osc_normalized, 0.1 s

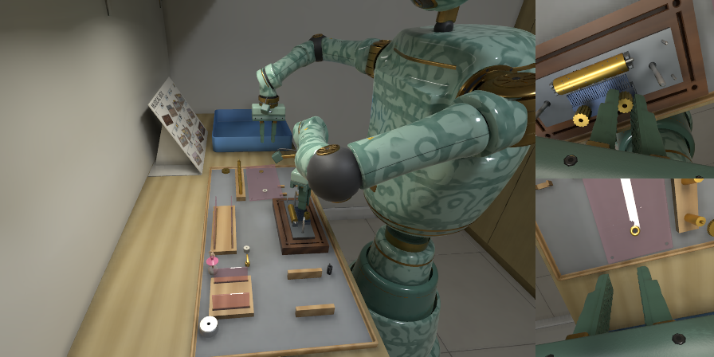R 398 -334 139, 0 0 -100, 100 -1 0, 27. L 328 -23 70, 0 0 -100, -58 -82 0, 14. Base. Camera 528 703 570, -11 -86 -49, -99 11 3

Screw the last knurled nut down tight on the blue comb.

[0.000, 0.000, 0.000, 0.000, 0.000, 0.000, 0.52, 0.000, 0.000, 0.000, 0.001, 0.001, -0.334, 0.88, 0.000, 0.000, 0.000]
